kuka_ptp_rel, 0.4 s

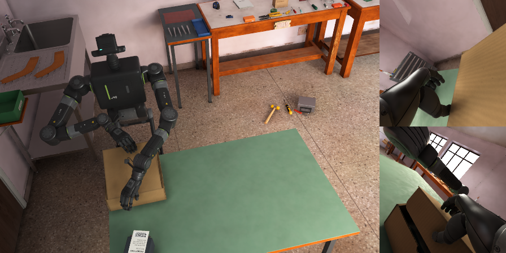R joints 64 36 -84 135 4 -65 70, 398 24 177, 41 31 -86, 69 51 51, 61, tips 16 8 125, 21 85 126, 4 85 126, -13 85 122, -28 87 109. L joints 75 9 -77 47 74 -39 -16, 689 -8 93, 22 -3 -98, -65 74 -17, 60, tips 14 -10 124, 21 -85 126, 4 -85 125, -13 -85 121, -28 -87 109. Torso joints 289. Base. Camera 1712 236 1499, -73 7 -68, 17 98 -8

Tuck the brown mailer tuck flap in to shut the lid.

R: PTP_REL {A1 0.75, A2 0.11, A3 -1.01, A4 -0.18, A5 -0.33, A6 0.28, A7 0.90}
R: GRIP(46.5)
L: PTP_REL {A1 -0.05, A2 -0.03, A3 0.00, A4 -0.07, A5 0.02, A6 0.04, A7 -0.06}
L: GRIP(64.2)
L: SET_thumb({thumb_x 1.0, thumb_y 1.8, thumb_z 0.0})
